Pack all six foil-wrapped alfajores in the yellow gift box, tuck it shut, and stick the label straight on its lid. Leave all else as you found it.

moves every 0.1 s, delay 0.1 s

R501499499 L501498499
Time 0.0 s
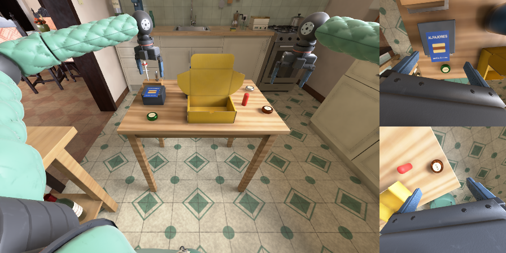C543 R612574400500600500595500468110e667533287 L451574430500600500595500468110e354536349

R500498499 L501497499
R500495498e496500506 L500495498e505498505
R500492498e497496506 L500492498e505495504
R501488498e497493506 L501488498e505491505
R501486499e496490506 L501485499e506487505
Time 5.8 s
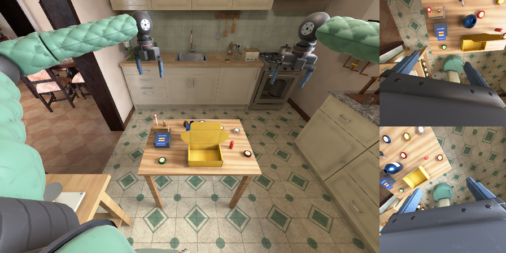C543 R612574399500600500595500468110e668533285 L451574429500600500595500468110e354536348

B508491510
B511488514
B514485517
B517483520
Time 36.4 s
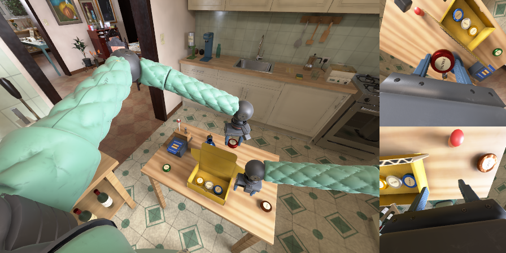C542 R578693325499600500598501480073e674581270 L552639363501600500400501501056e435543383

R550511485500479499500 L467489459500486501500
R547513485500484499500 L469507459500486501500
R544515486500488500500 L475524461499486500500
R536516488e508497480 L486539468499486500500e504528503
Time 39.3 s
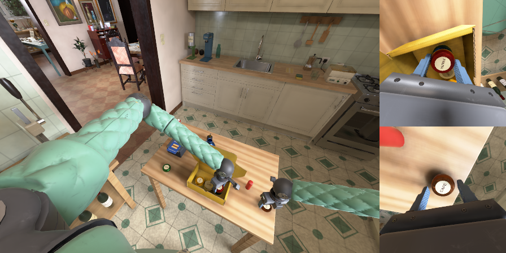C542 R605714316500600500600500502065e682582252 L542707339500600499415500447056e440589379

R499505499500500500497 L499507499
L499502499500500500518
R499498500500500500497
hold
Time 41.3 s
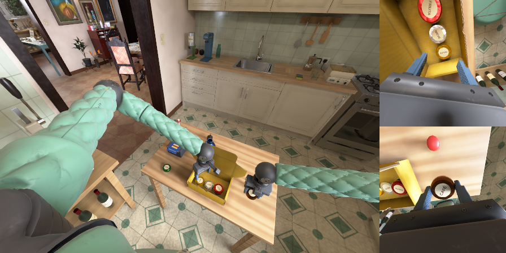C542 R575687324501600500586499449055e676581268 L514691354500600500415500447074e408571378

R446482508500528501500e474518538 L452497524
R445487511500528501500e470520540 L452497524
R446493517500528500500e465524541 L452500522
R449500521500527500500e462526539 L452503521e454507478
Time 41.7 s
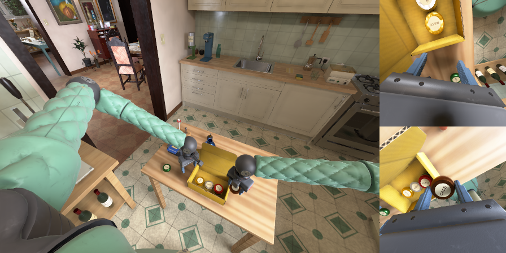C542 R553682329500600499558500418055e664590284 L494691365500600500415500447074e389566372

R452507526501524500500e461527537 L451508520e454512475
R458512527501521500500e462526531 L452512517e464507479
R466515526501517500500e465524525 L455514515e472502483
R476517521500512500500e473520517 L460515513e478504485
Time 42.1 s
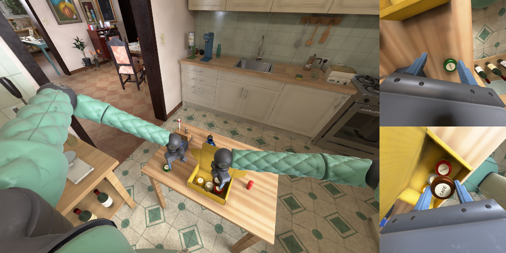C543 R534688342501600500527499404055e649601297 L472697374501600499415500447074e371569361

R485518514500509501500e480517511 L467518510e480515484
R492516507501506501500 L475518507e486519487
R497509503 L483518504
L491516502
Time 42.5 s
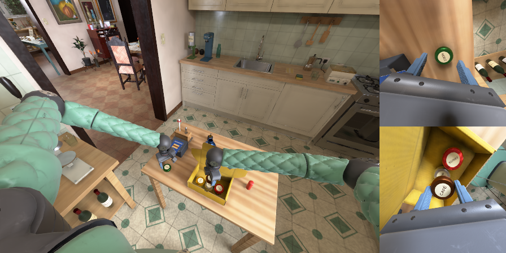C542 R530694346500600500520500402055e644606300 L462704377500600499415500447074e363574355

L497509500
hold
hold
hold
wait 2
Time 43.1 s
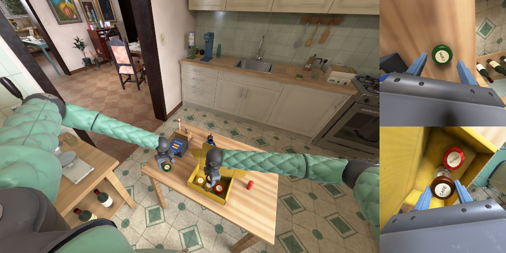C542 R530694346500600500520500402055e643606300 L461707377500600500415500447074e363575355

R501499499 L502499498
R502499498
L502498499
hold
hold
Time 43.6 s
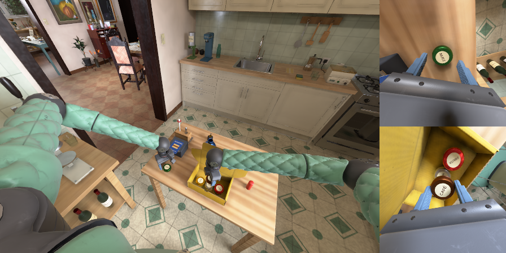C542 R531694346500600500520500402055e644606300 L462707377500600500415500447074e363575355

hold
R500510499 L500504499500500500497
R500522499 L500510499
R501529498 L501513499
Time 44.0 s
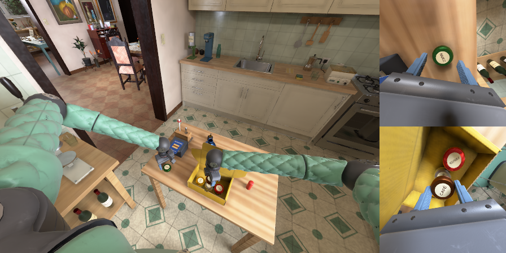C542 R530699346500600500520500402055e643609300 L462709377500600499415500447073e364576356

R501527499e491513500 L501513499500500500497
R500522499 L500511499501500500497
R500515499 L500509499501500500497
R500507498 L500505498500500500497
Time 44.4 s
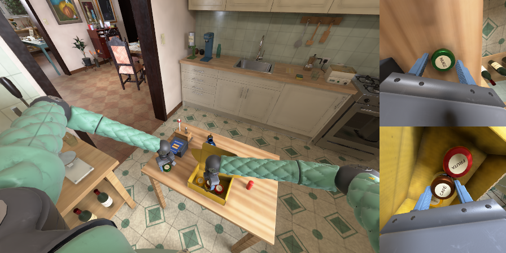C543 R530709345500600500520500402055e640613298 L462715377500600500415500447067e366579356

R501501498500500500518 L500501498500500500497
R501499499 L500499499500500500497
L501499499500500500497
L501498499500500500497
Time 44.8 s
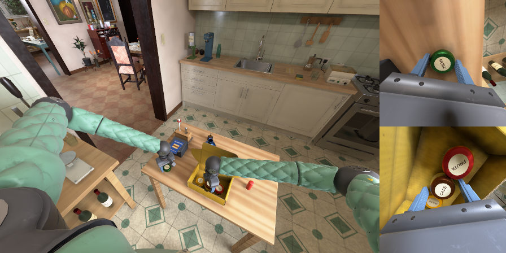C542 R531709346500600500520500402073e640614298 L462715377500600500415500447061e366580356

L501498499500500500497
L500498499500500500497
hold
L501498499500500500497
L501498499500500500497
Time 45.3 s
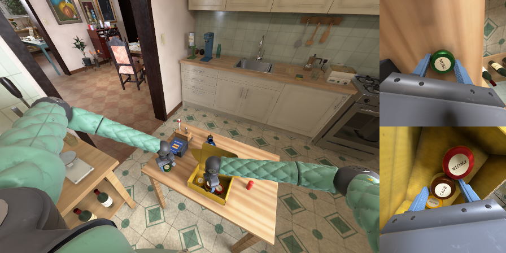C542 R531709345500600500520500402073e640614298 L462715377501600499415500447057e366580356

L501498499501500500497
R500497499 L500498499501500500497
R500487499 L500499498500500500497
R500475499501498500500 L500497499
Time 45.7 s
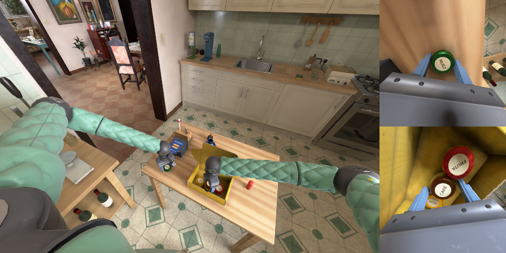C542 R530709345500600500520500402073e641613298 L462715377501600500415501447056e366580356

R498461499503491499500e504478510 L501489498500500501497
R496452499505485499497e504469514 L504479497
R497445500506480499500e507464513 L515470493
R500445499507477499500e509462510 L526464487e511489510
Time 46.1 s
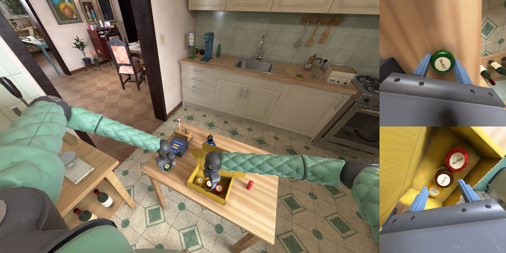C543 R529692346500600505535505406073e644601302 L463710377500600500415500447056e365577356

R504445500508475499497e512460506 L536462484e518490515
R507449499508474499500e514460502 L541465483e522493517
R510452499508473499497e516461498 L544468482e527496518
R512454500508474499500e518462493 L544471482e530496520
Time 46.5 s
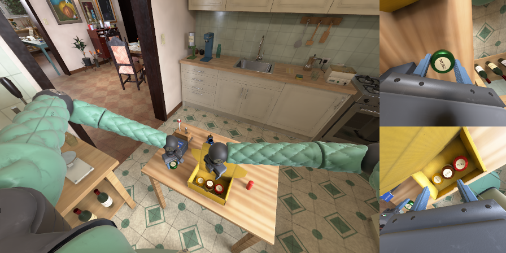C542 R531669346498598517568514428064e651583303 L479695370500600500415500447056e373573362

R513456500508474499497e519462490 L546476481
R514458500508474499500 L547482479
R515459499508473499497 L548491477
R517460498508473499500 L548499476
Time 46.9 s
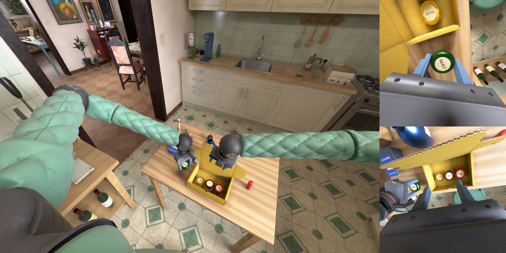C542 R537649346489595528592520467058e660567296 L500686361500600500415500447056e389574370

R520461498508473499497e525467473 L541507478e543515515
R522464499508473499500e525468469 L532512482e537515511
R525466498509473499497e525471463 L522515487
R529471497509473499500 L513515491
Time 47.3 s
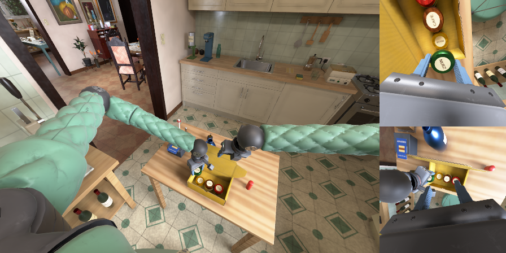C542 R546633346478592533598520508052e671553282 L514691353500600500415499447056e404580375

R532484497508473499497 L505508496
R535500498508473498500 L501502498
R533518497509473498497
R528531497509473499500e513509471
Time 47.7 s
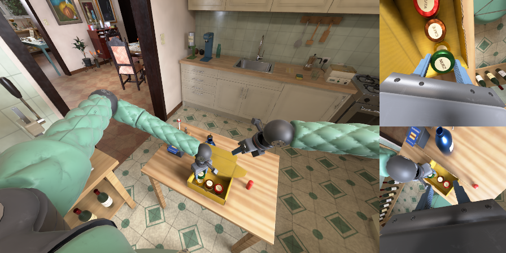C542 R559631346468589534589515543046e681551262 L516693353500600500415500447056e405582376

R525542497508473499497
R523545498508474498500
R521548497508476498497
R520545497507479499500e501514497
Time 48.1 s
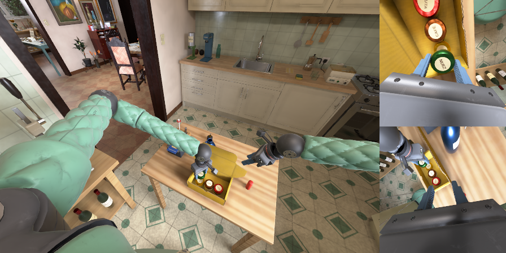C542 R570649345457585530565507575040e685557254 L516694353500600500415500447056e405582376

R519536496505484499497e500510499
R517522497504489499500e499506500
R509510497502494499497
hold
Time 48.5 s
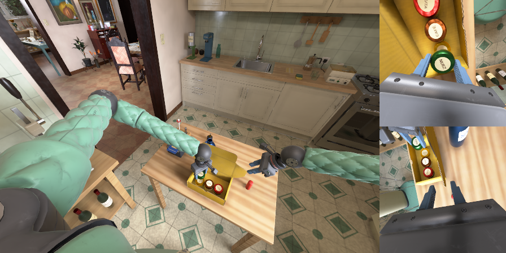C542 R578663344452584526548501588034e685560251 L516694353500600500415500447056e405582375

R498499499500500500497
hold
R499499499500500500497
hold
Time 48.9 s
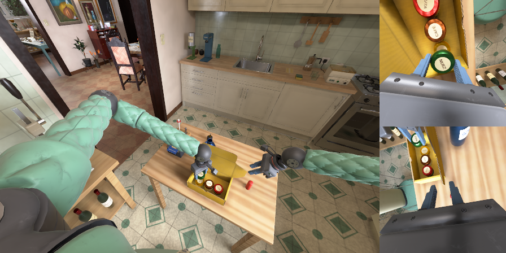C542 R578664344451583526547501588028e685560251 L516694353500600500415500447056e405582376

R499498499500500499497
hold
R498499499500500500497
R498499499
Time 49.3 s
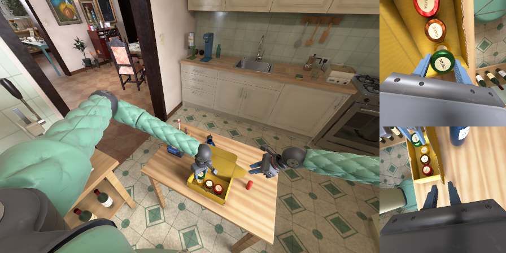C542 R578664344452584526547500588022e685560251 L516694353500600500415500447056e405582376

hold
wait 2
R497499499 L498499499
R496499499500500500497 L497499500
L497499500
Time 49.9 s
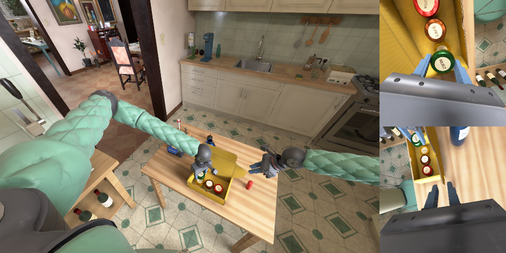C542 R578664344451584526547501588022e685560251 L515694353500600500415500447056e405582375

hold
hold
hold
L499499499
hold
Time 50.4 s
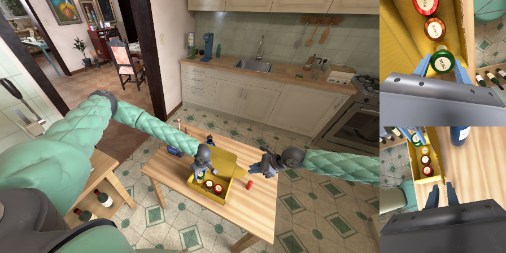C542 R578664344451584526547501588019e685560251 L515694353500600500415500447056e405582375

hold
L500510499
L500522498
L500529498
L499528500
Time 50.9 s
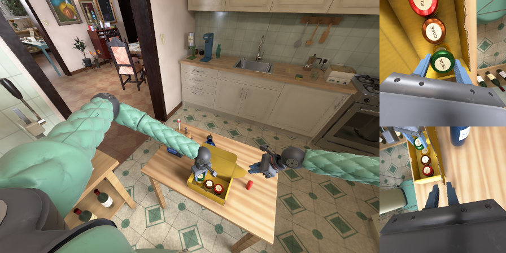C542 R578664344451584526547501588019e685560251 L516702353500600500415499447056e407587375

L499522500
L499516499
L499507499
L499501499500500499518
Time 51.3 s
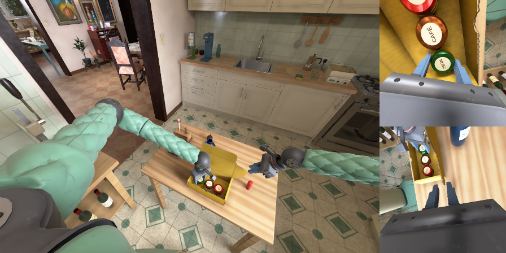C542 R578664344451584526547501588019e685560251 L515710353500600500415499447056e408592374

hold
hold
hold
L499497500
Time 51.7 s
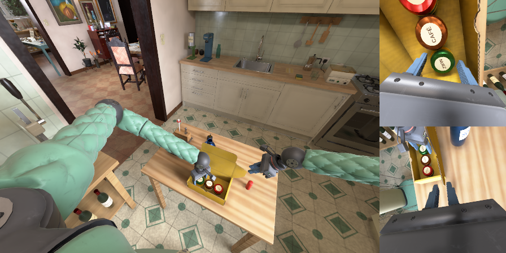C542 R578664344451584526547501588019e685560251 L515710353500600499415500447074e408592374

L499488500
L498476499e499486504
L496462498499498499500e491480503
L493453497498494498497e482478500
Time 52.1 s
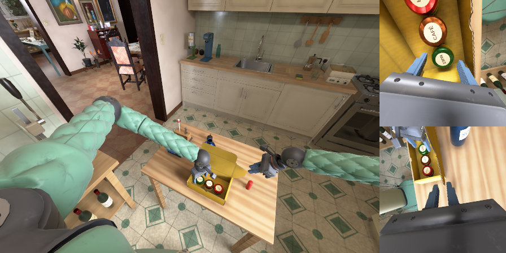C542 R577664344451584526547501588019e685560251 L515701352501600499416500447074e405586374

L487448498497490497500e470476496
R498498499 L482449497496488495500e463475492
L480448499494485494497
L481449502494484494500
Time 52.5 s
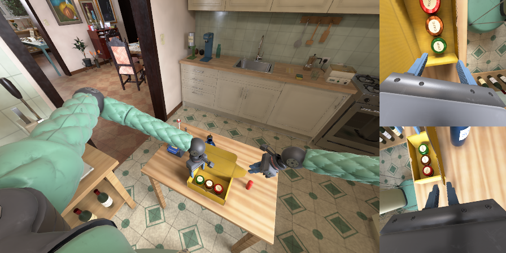C542 R577663344451584526547501588019e685560251 L509678352508599494427502432068e389575371

L482449505494484494497
L485449509494484494500
L489450515494485495497e471479486
L492456522495487496500e480479490
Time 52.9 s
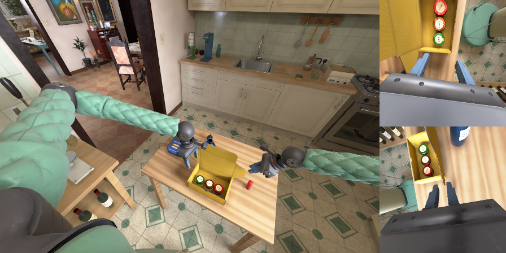C542 R578663344451584526547501588019e686560251 L503655358519597488447501415062e372566363

L497478532497492497497
L502501541498495498500
L505522542499498499497
L506531538
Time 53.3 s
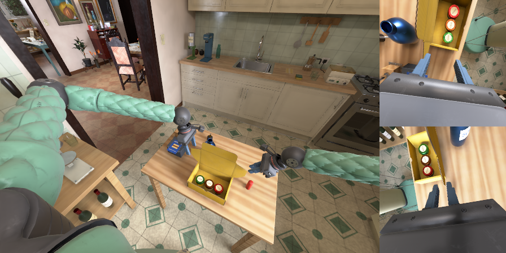C542 R578663344451584526547501588019e686560252 L503655373523597487452499412056e371566363

L504526531500500500497e518511510
L502513522
L500503512501500500497
hold
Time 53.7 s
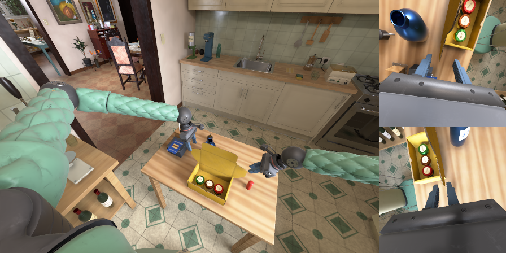C542 R578663343451584526547501588019e686560251 L504663383523596487452499412050e375568364

L499499499501500500497
hold
L500499499500500500497
L500499499
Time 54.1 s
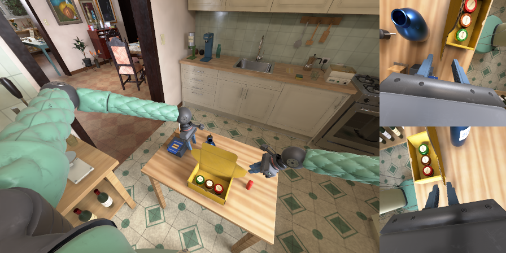C542 R578663344451584526547501588019e686560251 L505663383523597487452500412044e375568365

L500499499500500500497
hold
L499498499500500500497
hold
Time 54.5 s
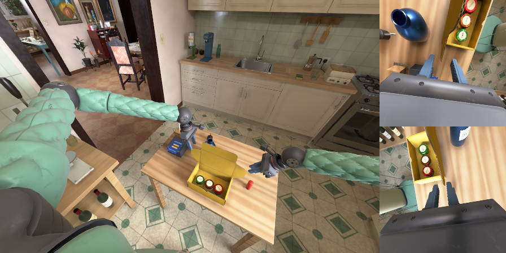C542 R578663344451584526547501588019e686560251 L505663383523597487452499412038e375568365

L499499499500500500497
hold
L500499499500500500497
hold
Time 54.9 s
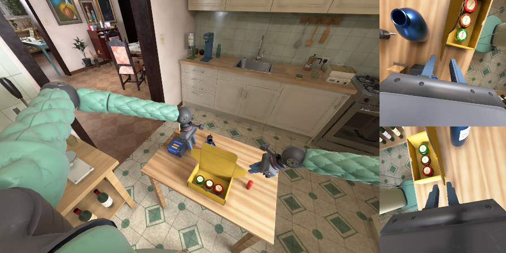C542 R578663344451584526547501588019e686560251 L505663383523597487452499412032e375568365

L500498499500500500497
hold
L499499499501500500497
hold
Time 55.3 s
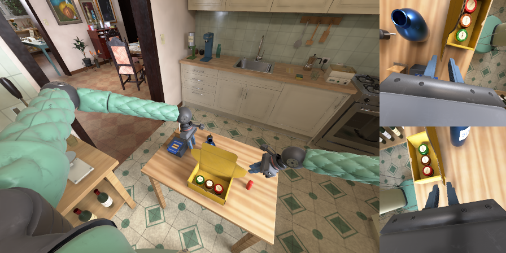C542 R578663344451584526547501588019e686560251 L505663383523597487452499412026e375568365

R498501500500501500495 L500501499500500500494
R495506502 L502507500499501500500
R492511504499502500494 L504513500499502500494
R490515505 L504517499
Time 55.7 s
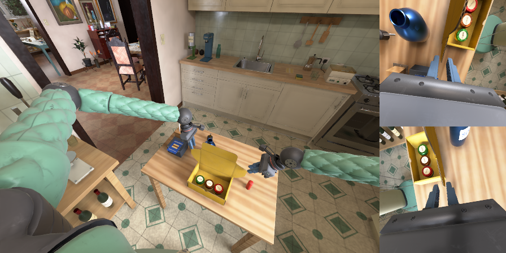C542 R576666345452584526549501587013e685561254 L506666384522596486451499413014e377570366

R491515504500500500496 L504517498500500500496
R493511502 L503513496
R494505501501500500497 L501507497501500500497
hold
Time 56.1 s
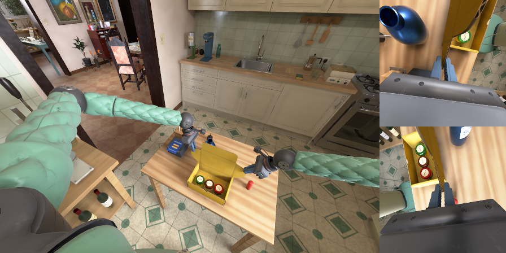C542 R573671346452584526549501587003e683565258 L507672383522597486451499413003e379573366

R498500498500502500497e497499508 L499501497500498500497
R498500497500506500500e498502505 L499500497500494500500e504500502
R497500495500512499500 L498500495500488500500
R494500492499519499504 L498500492500481500504
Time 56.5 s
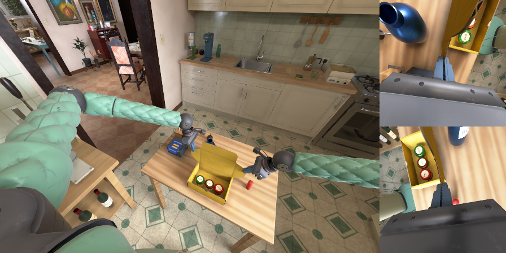C542 R572671345456584532560501580002e683566257 L506672381524597490463499407002e378573366

R492500491499523500500 L497500490500476500500
R490500491500526500500 L498500489500473500500
R489500491500529500500 L499500488500470500500
R488500493500530500500 L500500488500470500500e501507499
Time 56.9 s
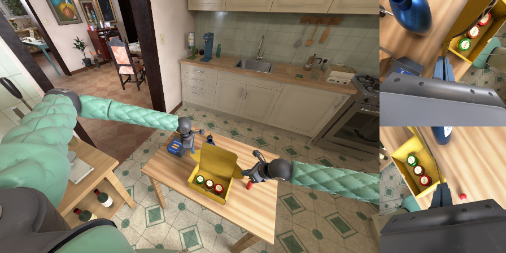C542 R569671343470584545583501555002e683581251 L506672378526597499497500400002e374575363

R487500494500530500500 L501500488499470500500
R486500496500529500500e485533517 L502500489499470500500
R486500497500529500500e482532523 L503500489500470500500
R485500497501529500500e478534526 L504501488501470500500
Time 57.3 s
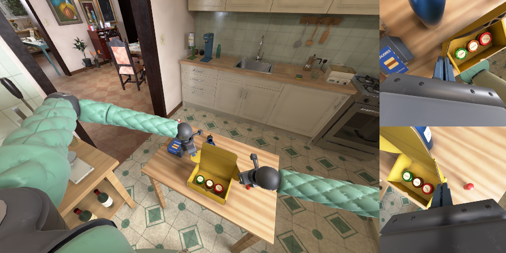C542 R564671341495584554600500508002e678595256 L507672373523597512545500411003e374579363

R485501497502528499500e476535526 L505501488502471499500
R485502497504527499500e471536527 L505502487503471497500
R485503496506526498500e469537526 L504503487504472496500
R485504495508524497500e468538523 L503504486506475494500
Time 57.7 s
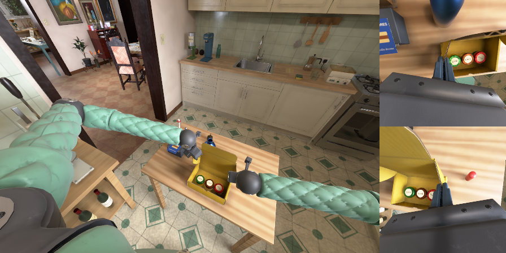C542 R559672340517581557596499473002e666611266 L509673368520595524575501434003e376587362

R485506494511522497500e467537519 L502505486509478493500
R486509491514519496500 L500508484512481491500
R487511489517514494500 L499510484514485489500
R488514487520510492500e472531507 L497513484517489487500
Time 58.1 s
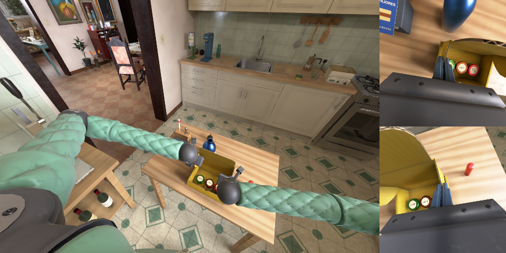C542 R553676337538566564585502448002e653626272 L509676363523586545590499457003e376599357

R490516486521507492500e475525507 L495514484518493487500
R492516486520503491500e480521503 L494515486518497489500
R495513489515501492500e486519495 L496512489515500492518
R499507494508500496500e493512494 L499506494508500496500
